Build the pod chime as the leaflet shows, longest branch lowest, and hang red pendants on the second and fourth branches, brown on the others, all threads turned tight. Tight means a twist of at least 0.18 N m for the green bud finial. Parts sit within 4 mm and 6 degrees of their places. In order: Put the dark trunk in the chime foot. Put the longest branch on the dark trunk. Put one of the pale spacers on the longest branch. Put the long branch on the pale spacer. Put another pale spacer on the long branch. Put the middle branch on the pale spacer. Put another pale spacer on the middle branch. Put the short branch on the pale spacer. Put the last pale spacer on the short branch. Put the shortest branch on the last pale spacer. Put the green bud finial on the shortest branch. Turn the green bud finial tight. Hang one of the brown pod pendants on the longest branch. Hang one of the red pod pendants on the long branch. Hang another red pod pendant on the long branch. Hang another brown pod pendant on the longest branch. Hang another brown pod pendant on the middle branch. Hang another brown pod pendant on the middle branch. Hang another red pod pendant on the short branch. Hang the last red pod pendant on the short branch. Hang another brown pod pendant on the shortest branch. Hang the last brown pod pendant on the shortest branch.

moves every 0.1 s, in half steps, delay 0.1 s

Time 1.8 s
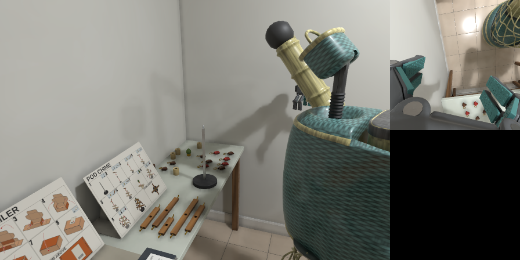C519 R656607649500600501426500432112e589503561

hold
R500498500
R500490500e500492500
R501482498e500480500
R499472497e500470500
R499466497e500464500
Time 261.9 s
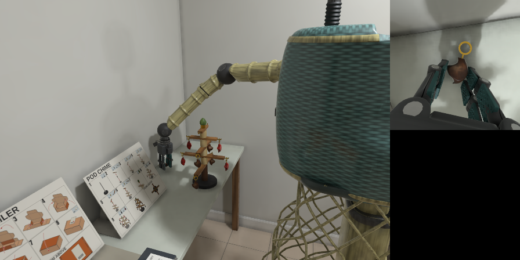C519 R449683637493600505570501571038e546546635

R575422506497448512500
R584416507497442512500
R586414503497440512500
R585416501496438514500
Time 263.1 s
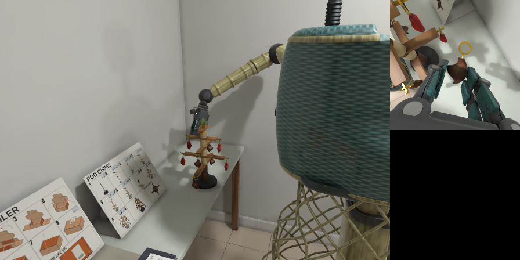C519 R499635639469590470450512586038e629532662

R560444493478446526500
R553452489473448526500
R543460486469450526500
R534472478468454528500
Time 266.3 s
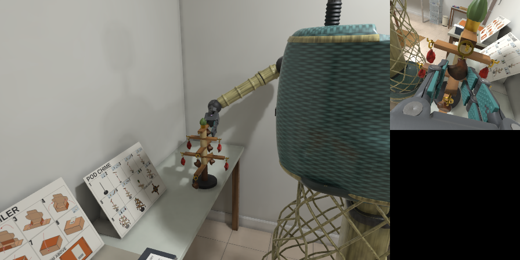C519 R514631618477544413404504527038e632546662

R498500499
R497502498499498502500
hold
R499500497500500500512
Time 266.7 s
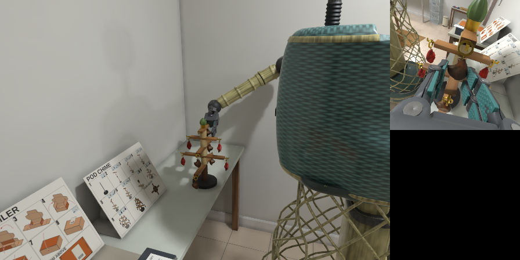C519 R514631618478543413404503526038e631546662

hold
hold
hold
hold
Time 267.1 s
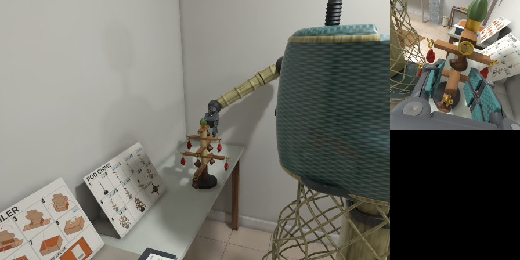C519 R514631618477544413404503527050e631546662

hold
hold
hold
hold
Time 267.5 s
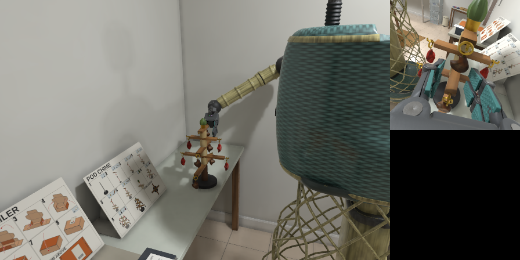C519 R514631618477544413404503527050e631546662

hold
hold
hold
hold
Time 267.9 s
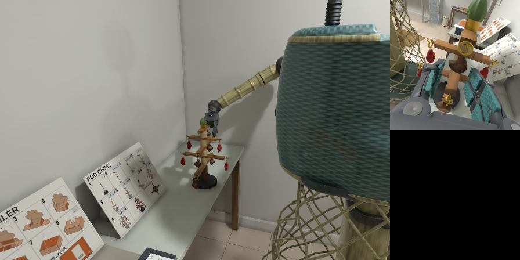C519 R514631618477544413404503527050e631546662

hold
hold
R507486525
R511476548501500498500
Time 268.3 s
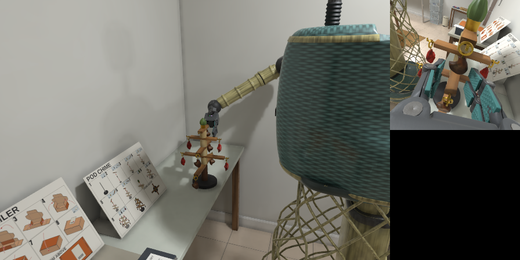C519 R514630620478544413404503527050e632546662

R510484550504502493500
R506500538509504484500
R499516538515508470500
R494528543521514459500
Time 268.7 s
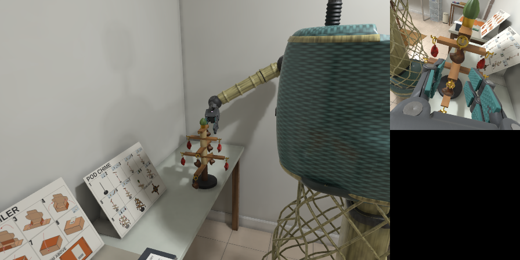C519 R516630630480551417406513530050e632543662

R493538549527520453500
R493540552529522450497
R492540553531524451500
R493542552532526452500
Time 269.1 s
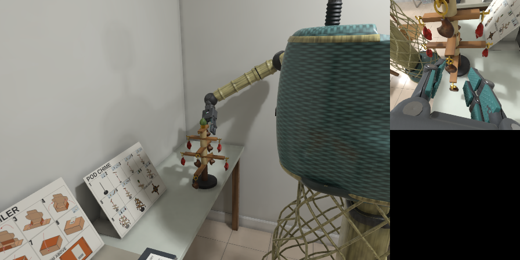C519 R515638642490572431421537550047e624538662

R493544552534530453500
R491544552533532455500
R490544554535532456500
R488546553536534458500
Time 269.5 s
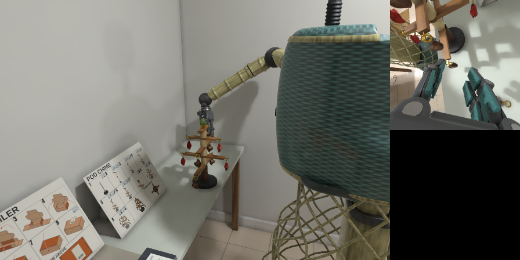C519 R513648654504587451450544574047e610533661

R486548552535536460500
R486550552535538460500
R482552552532540461500
R478556554529542461500
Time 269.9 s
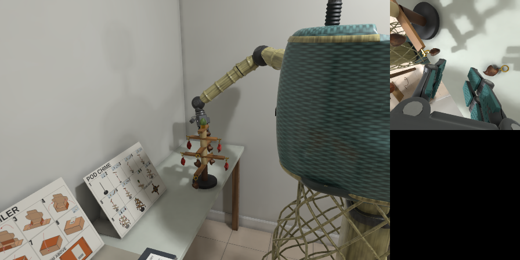C519 R510658665519593469486534593047e591532657

R474560552525544461500
R471564550523546460500
R471562546524544463500
R474556541523538467500
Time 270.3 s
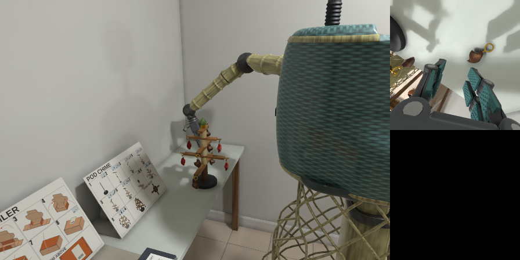C519 R504671677537590475525516595047e567544648

R482544531521530475500
R486532520517520482500
R494516510509510492500
hold
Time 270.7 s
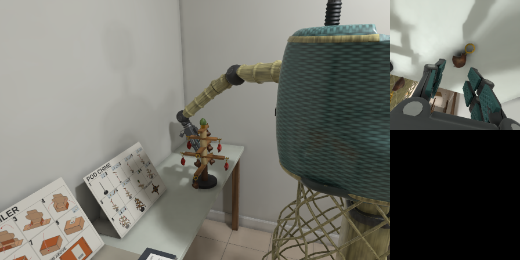C519 R501678682545587479542501591047e555556641

hold
hold
R499500497
hold
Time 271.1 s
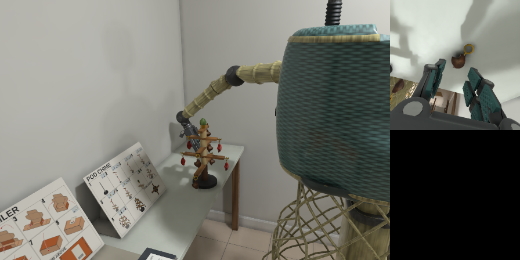C519 R501678682545587479542501591047e555556641

R502502497
R517518494501494498500
R533534491501490498500
R534544489501492498500
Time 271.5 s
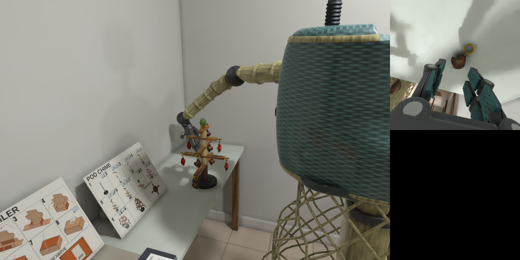C519 R504682681547586481538500592047e556556641

R524542491500494500500
R513536494
R505528499
R503516499
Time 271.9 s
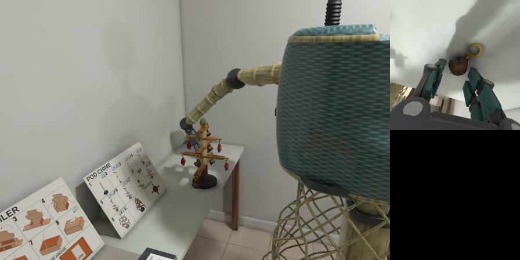C519 R508690680547586482536500593047e557561641

R501504498
hold
R501500498500500500487
hold
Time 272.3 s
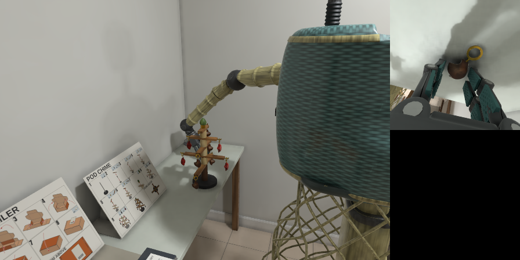C519 R508691680547586482536500593044e557562641

R499500497
hold
hold
R499502497500500500497
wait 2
R501470498
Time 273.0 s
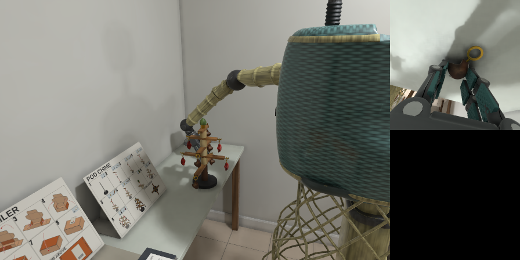C519 R508691680547586482536500593036e557562641

R505438496
R523416483506500501500
R548416461511500502500
R565424443514500504500
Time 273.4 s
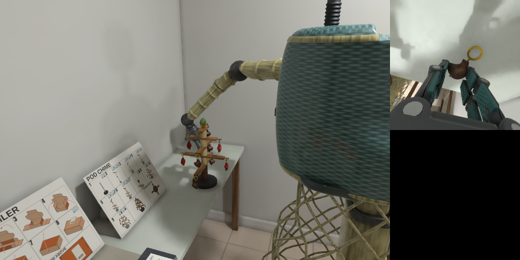C519 R513676676546588486536496593036e565542648

R574438432519502504500
R579446423521504503500e560386516
R581448415525506505500e550390506
R581450408527508506500e537396496
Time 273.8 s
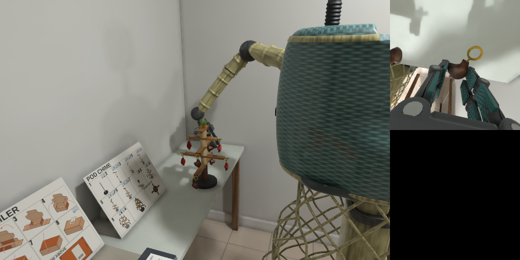C519 R529665661542591500538482591036e578517652

R578452402528508507500e518406485
R572456399531510506500e496412475
R566458397533512507500e478422466
R558458392536516509500e460430458
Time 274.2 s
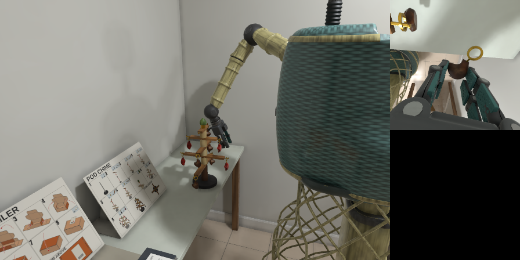C519 R545655640537591518546465582036e579498647

R552458387538518510500e445446455
R543460386539518513500e447474465
R531460386540520514500e435492465
R516462384542524515500
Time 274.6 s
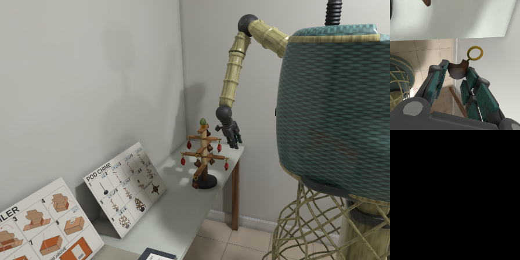C519 R554647616531586540560450562036e568491639

R501462383545526519500
R478462381546528520500
R459462384547530523500
R437466397547530523500
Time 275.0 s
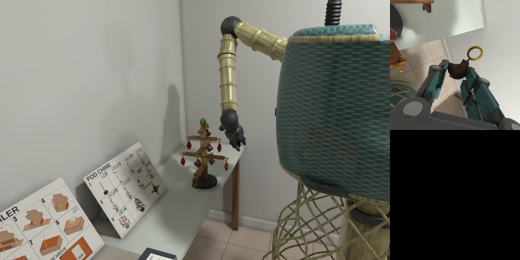C519 R550638591529574561578445530036e540494620

R419470409545530522500
R401474424542528520500
R388476438538528518500
R379480453535526516500e440518412
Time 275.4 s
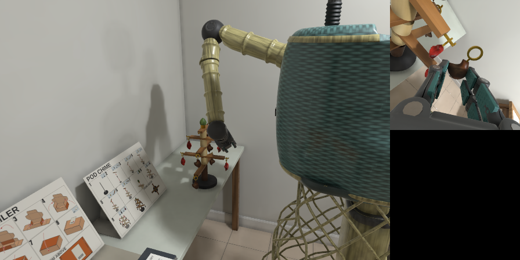C519 R530632574533557575589454496036e518498595

R376484467531522511500
R377488482527520509500
R383490490524518507500e463516428
R404492495519514504500e466504418
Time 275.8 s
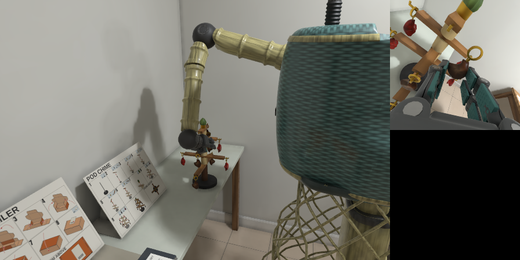C519 R504629569542543580589464473036e509502579

R429494498512508503500e474490418
R458496501508504502500e485488443
hold
hold
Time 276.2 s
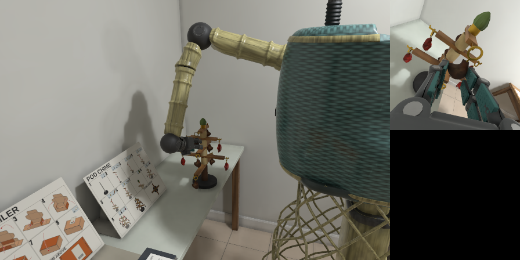C519 R494628569546539580588467466036e505501567

hold
hold
hold
R511502513498494499500
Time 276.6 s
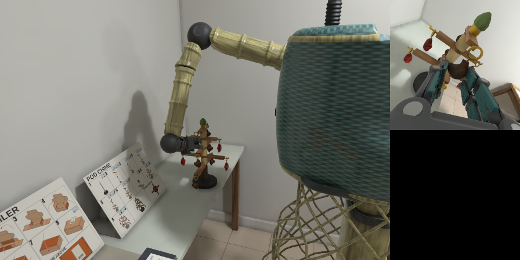C519 R494628569545539580588467467036e505501568

R520504530498492499500
R520504533498494499500
R512504523
R505508515
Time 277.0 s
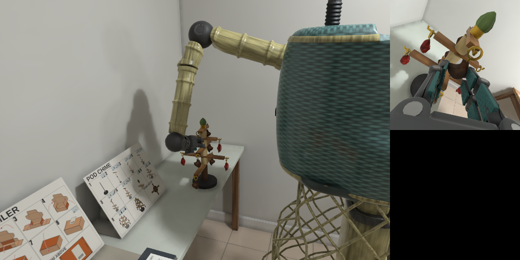C519 R498629575542540582589466471036e507499571

R503512511
R503508506
hold
hold
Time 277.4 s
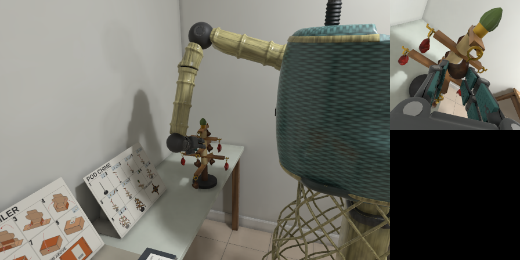C519 R498631577542539582589465471036e507500571

hold
R500500500500502500500
R501500503
R501500503500502500500
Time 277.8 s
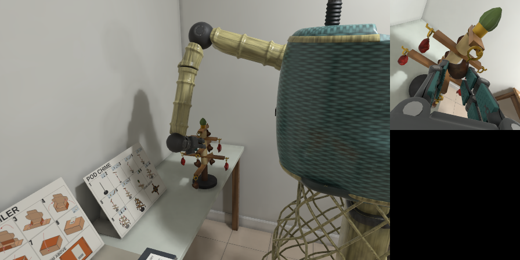C519 R498631577543539581589465470036e507500572

R502500501500502500514
R501500498
hold
hold
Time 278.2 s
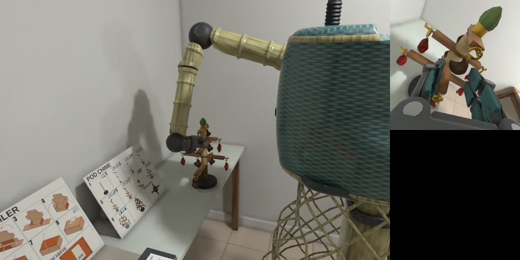C519 R499631577543539581589465469050e507500572

hold
hold
hold
hold
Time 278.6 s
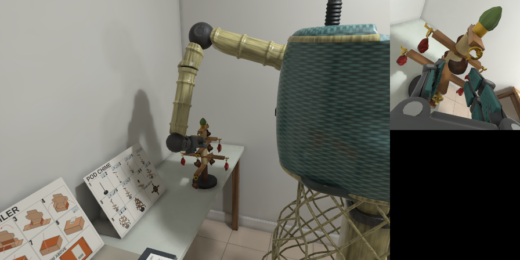C519 R499631577543539581589465469050e507501572

hold
hold
hold
hold
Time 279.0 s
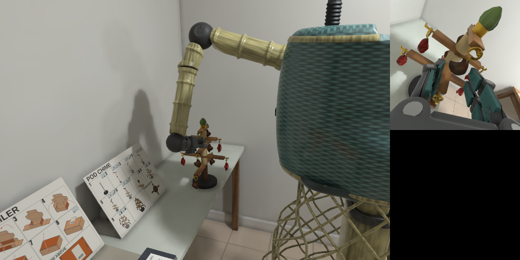C519 R499631577543539581589465469050e507501572

hold
hold
hold
hold
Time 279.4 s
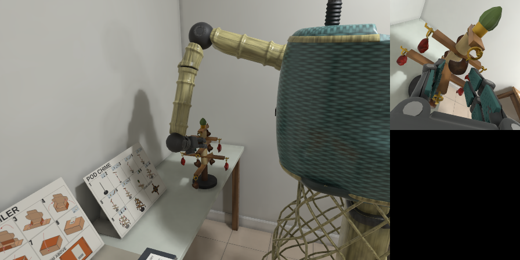C519 R499631577543539581589465469050e507501572

hold
hold
hold
hold
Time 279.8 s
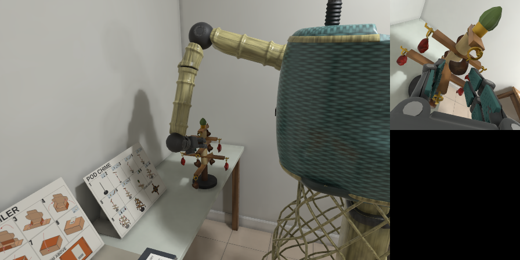C519 R499631577543539581589465469050e507501572

hold
hold
hold
hold
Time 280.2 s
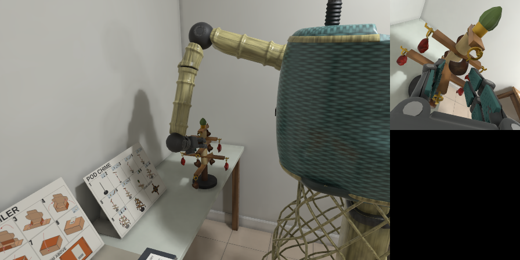C519 R499631577543539581589465469050e507501572

hold
hold
hold
hold
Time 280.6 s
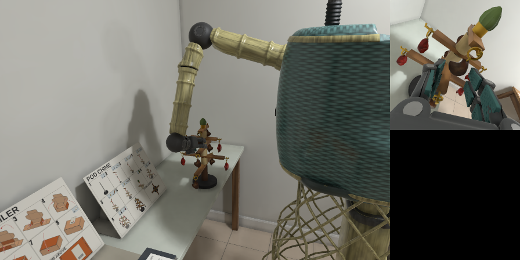C519 R499631577543539581589465469050e507501572

hold
hold
R490488478
R476476454
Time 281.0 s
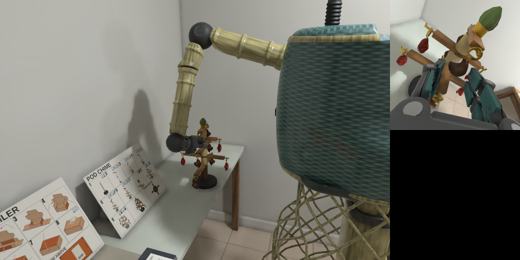C519 R498630575543540581589465469050e506500571

R467468430497500501500
R464466419496500500500
R465468420
R469474426502500501520e488502454
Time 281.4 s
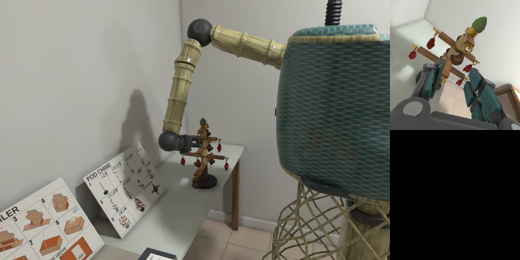C519 R490623559543541580589465470050e505497562

R476482442
R485488459503500499500
R493494480
R498498492
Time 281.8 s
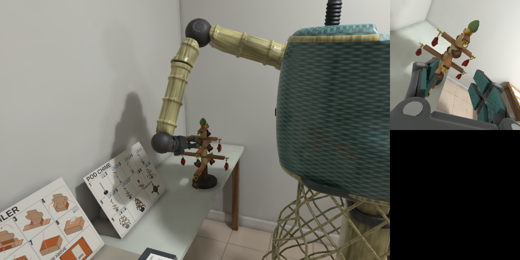C519 R487620550543540581589465470070e503498556

R500500500
hold
hold
hold
